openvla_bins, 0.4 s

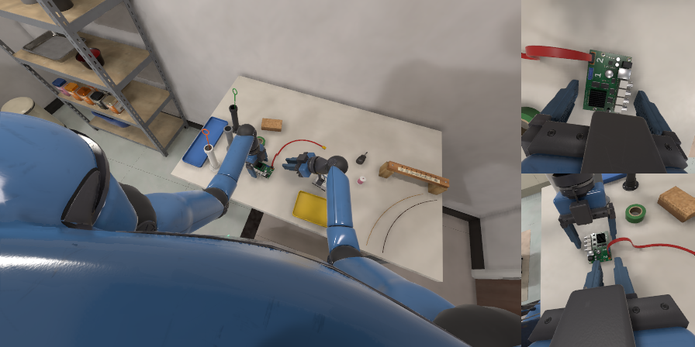R 117 -42 866, -68 -7 73, 51 -77 39, 22. L -6 -31 958, 22 56 80, -51 76 -40, 94. Camera 860, 0 -46 -89

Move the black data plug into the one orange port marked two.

128 128 128 128 128 128 59 126 110 96 128 127 126 254
